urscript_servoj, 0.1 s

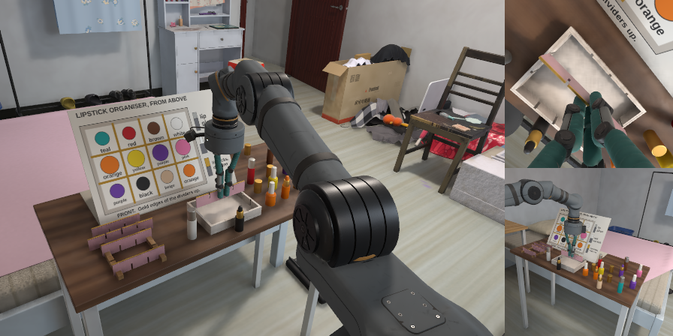R joints 13 3 70 40 -23 83 49, 703 -181 820, 0 1 -100, 100 0 0, 7. Torso joints 718. Base. Camera -8 297 1375, 68 -55 -48, -60 -80 6
servoj([0.2351, 0.0556, 1.2168, 0.7014, -0.4100, 1.4551, 0.8544])
rq_move(240)
set_torso([0.718])
set_base([0.000, 0.000, 0.0000])

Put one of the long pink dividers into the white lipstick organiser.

servoj([0.2316, 0.0638, 1.2090, 0.7315, -0.3898, 1.4203, 0.8597])
rq_move(255)
set_base([0.000, 0.000, 0.0004])
